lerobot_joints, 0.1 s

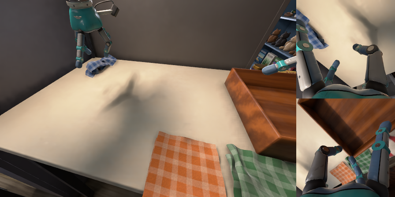R joints 102 68 -109 130 74 -58 -92, 401 -237 171, 28 0 -96, -96 2 -28, 26, tips 0 -20 123, 90 0 114, 0 20 123, -96 0 109. L joints 98 60 -111 99 -86 57 -34, 509 289 144, 16 5 -99, 2 -100 -5, 49, tips 0 31 123, 97 0 108, 0 -31 123, -95 0 110. Torso joints 527. Base. Head 14 40. Camera 159 21 280, 74 19 -65, 25 -97 0
{"right_j1.pos": 102.0, "right_j2.pos": 67.6, "right_j3.pos": -109.1, "right_j4.pos": 130.5, "right_j5.pos": 74.3, "right_j6.pos": -58.4, "right_j7.pos": -91.9, "right_grip.pos": 21, "right_thumb_x.pos": 0.0, "right_thumb_y.pos": -19.7, "right_thumb_z.pos": 122.9, "right_index_x.pos": 89.9, "right_index_y.pos": 0.0, "right_index_z.pos": 113.9, "right_middle_x.pos": 0.0, "right_middle_y.pos": 20.0, "right_middle_z.pos": 123.0, "right_ring_x.pos": -95.9, "right_ring_y.pos": 0.0, "right_ring_z.pos": 108.9, "left_j1.pos": 97.6, "left_j2.pos": 60.1, "left_j3.pos": -110.8, "left_j4.pos": 98.6, "left_j5.pos": -86.3, "left_j6.pos": 56.5, "left_j7.pos": -33.5, "left_grip.pos": 39, "left_thumb_x.pos": 0.0, "left_thumb_y.pos": 31.4, "left_thumb_z.pos": 123.1, "left_index_x.pos": 96.6, "left_index_y.pos": 0.0, "left_index_z.pos": 108.0, "left_middle_x.pos": 0.0, "left_middle_y.pos": -31.3, "left_middle_z.pos": 123.0, "left_ring_x.pos": -94.8, "left_ring_y.pos": 0.0, "left_ring_z.pos": 109.8, "t1.pos": 527.0, "forward.pos": 0.0, "left.pos": 0.0, "turn_left.pos": 0.0, "pan.pos": 14.2, "tilt.pos": 40.1}

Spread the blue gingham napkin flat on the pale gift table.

{"right_j1.pos": 102.0, "right_j2.pos": 67.6, "right_j3.pos": -109.1, "right_j4.pos": 130.5, "right_j5.pos": 74.4, "right_j6.pos": -58.4, "right_j7.pos": -92.0, "right_grip.pos": 21, "right_thumb_x.pos": 0.0, "right_thumb_y.pos": -19.5, "right_thumb_z.pos": 122.9, "right_index_x.pos": 93.3, "right_index_y.pos": 0.0, "right_index_z.pos": 110.7, "right_middle_x.pos": 0.0, "right_middle_y.pos": 20.1, "right_middle_z.pos": 123.0, "right_ring_x.pos": -95.6, "right_ring_y.pos": 0.0, "right_ring_z.pos": 109.2, "left_j1.pos": 95.3, "left_j2.pos": 60.5, "left_j3.pos": -109.6, "left_j4.pos": 94.3, "left_j5.pos": -83.4, "left_j6.pos": 56.8, "left_j7.pos": -48.3, "left_grip.pos": 40, "left_thumb_x.pos": 0.0, "left_thumb_y.pos": 31.3, "left_thumb_z.pos": 123.6, "left_index_x.pos": 96.1, "left_index_y.pos": 0.0, "left_index_z.pos": 108.8, "left_middle_x.pos": 0.0, "left_middle_y.pos": -31.4, "left_middle_z.pos": 123.0, "left_ring_x.pos": -96.3, "left_ring_y.pos": 0.0, "left_ring_z.pos": 108.4, "t1.pos": 526.8, "forward.pos": 0.0, "left.pos": 0.0, "turn_left.pos": 0.0, "pan.pos": 14.2, "tilt.pos": 40.1}
